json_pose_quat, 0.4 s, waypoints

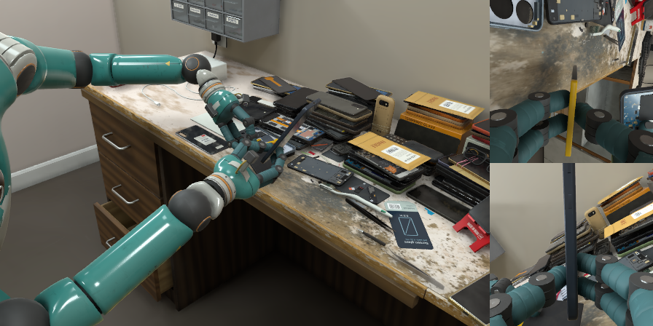R 534 347 115, 47 88 3, 77 -40 -49, 2, tips 0 -10 145, 12 9 146, -12 9 146. L 477 452 68, 66 -52 -54, 43 -33 84, 0, tips 0 9 145, 12 -7 147, -12 -8 146. Camera 614 -433 560, -15 84 -52, 99 17 0
{"right": {"position": [0.534, 0.347, 0.115], "rotation": [0.514, -0.669, -0.193, -0.501], "gripper": 0.002, "thumb": [0.000, -0.010, 0.145], "index": [0.012, 0.009, 0.146], "middle": [-0.012, 0.009, 0.146]}, "left": {"position": [0.477, 0.452, 0.068], "rotation": [0.430, 0.788, 0.388, 0.207], "gripper": 0.000, "thumb": [0.000, 0.009, 0.145], "index": [0.012, -0.007, 0.147], "middle": [-0.012, -0.008, 0.146]}}

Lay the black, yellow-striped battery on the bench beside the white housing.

{"right": {"position": [0.538, 0.334, 0.107], "rotation": [0.575, -0.703, -0.104, -0.405], "gripper": 0.000, "thumb": [0.000, 0.012, 0.132], "index": [0.012, -0.011, 0.136], "middle": [-0.012, -0.008, 0.139]}, "left": {"position": [0.481, 0.449, 0.039], "rotation": [0.431, 0.790, 0.383, 0.206], "thumb": [0.000, -0.006, 0.138], "index": [0.012, 0.004, 0.142], "middle": [-0.012, 0.002, 0.142]}}
